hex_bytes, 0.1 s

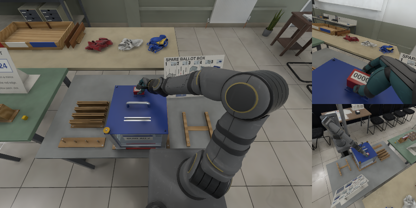R -91 538 455, -57 82 2, -1 -3 100, 30, tips 12 17 104, 17 60 105, 3 60 105. Base. Head 0 56. Camera 819, 0 83 56, 100 0 0

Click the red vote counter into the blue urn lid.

7F2802813800800800CFC800800800800800800800800800800800800800800
